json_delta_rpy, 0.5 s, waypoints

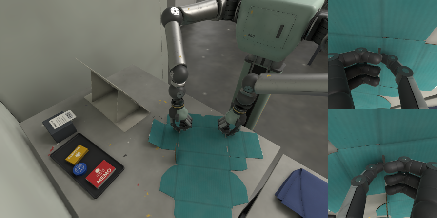R 600 -127 823, 5 13 -99, -53 84 8, 0, tips 0 -4 147, 23 11 108, 0 12 109, -23 11 108. L 460 78 822, 14 -4 -99, -52 84 -11, 0, tips 0 2 146, 23 -11 108, 0 -11 108, -23 -11 108. Base. Camera 1096 234 1583, -52 -48 -71, -66 75 -3

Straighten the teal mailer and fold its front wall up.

{"right": {"position": {"x": -48.4, "y": -6.0, "z": -7.2}, "rotation": {"roll": 0.0, "pitch": 0.9, "yaw": -12.1}, "thumb": {"thumb_x": 0.0, "thumb_y": 5.2, "thumb_z": -1.5}, "index": {"index_x": 0.0, "index_y": 0.1, "index_z": 0.2}, "middle": {"middle_x": 0.0, "middle_y": 0.7, "middle_z": 0.7}, "ring": {"ring_x": 0.0, "ring_y": 0.1, "ring_z": 0.2}}, "left": {"position": {"x": 5.0, "y": 16.5, "z": -4.0}, "rotation": {"roll": 0.4, "pitch": -0.5, "yaw": -12.1}, "thumb": {"thumb_x": 0.0, "thumb_y": -0.9, "thumb_z": 0.8}, "index": {"index_x": 0.0, "index_y": -0.1, "index_z": -0.1}, "middle": {"middle_x": 0.0, "middle_y": 0.0, "middle_z": 0.3}, "ring": {"ring_x": 0.0, "ring_y": -0.1, "ring_z": -0.1}}, "base": {"forward": -0.2, "left": -0.2, "turn_left": 0.0}}
